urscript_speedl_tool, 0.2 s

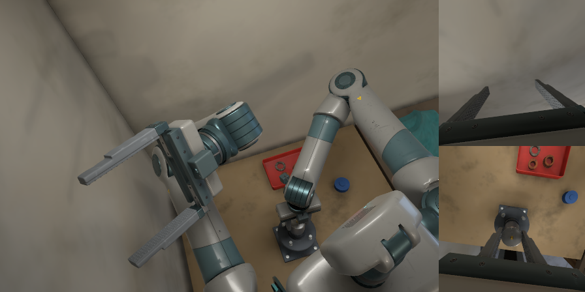R 71 1196 415, 0 100 0, 97 0 26, 51. L -212 433 170, -62 -30 -73, 25 80 -55, 128. Camera 1379, -14 84 53, 99 16 0

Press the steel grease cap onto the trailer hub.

speedl(in_tool([-0.001, 0.000, 0.038, 0.00, 0.00, 0.00]), a=5) # right
rq_move(173) # right
speedl(in_tool([0.000, 0.000, 0.000, 0.00, 0.00, 0.00]), a=5) # left
rq_move(0) # left
